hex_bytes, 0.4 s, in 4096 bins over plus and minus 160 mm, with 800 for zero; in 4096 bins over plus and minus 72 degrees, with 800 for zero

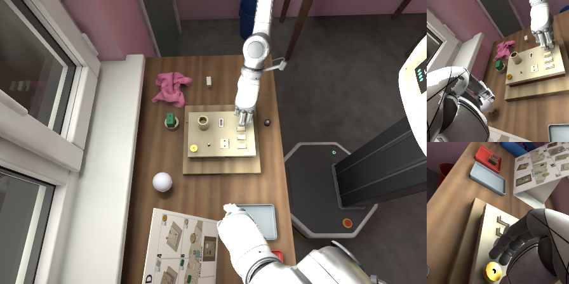R 96 784 418, -1 100 1, -27 1 -96, 34, tips 14 25 134, 25 75 136, 7 76 135, -11 43 70. L 45 583 22, 0 100 0, 51 0 -86, 74, tips 9 10 133, 16 -112 134, 6 -47 80, -11 -43 71. Base. Camera 871, -3 93 37, 100 3 0

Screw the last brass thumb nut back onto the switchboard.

7F080981E7FB7FF2BAB7280C8327FF8007C18008007E680D8007FE8127FB802802800800800497800800800800800800800800800800800800800800800
